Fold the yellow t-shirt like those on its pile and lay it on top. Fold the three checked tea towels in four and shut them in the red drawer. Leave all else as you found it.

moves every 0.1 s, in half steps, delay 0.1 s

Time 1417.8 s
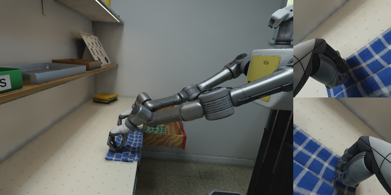C515 R470622486499600500400499500007t517538634i525561635m507562635r488564632e580561516 L468623436499600500600501494004t517458633i524439635m506436635r489437631e564540388

Rt500501500i500501500m500501500 Lt500496499
Rm500501500 L504500500t498508503i501496502m500499502
hold
Lt499507502m500499501
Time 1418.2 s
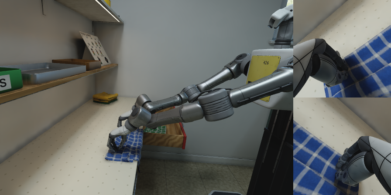C515 R470624486499600500400499500007t517539634i525562635m507563635r488564632e580561515 L468624436499600500600501494000t518455633i524440634m506438635r489437631e565542389

hold
R504498500 L504498500
R504502500 L504500500
R504504500 L504502500
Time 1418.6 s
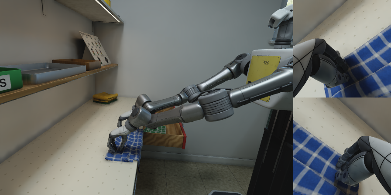C515 R471624486499600500400499500008t517539634i525562635m507563635r488564632e580561515 L468624436499600500600501494008t517461635i525437636m506437636r489437631e565542389

R503502501 L504504500
R503502501 L504504500
R504504500 L504504500
R501506502 L500504500
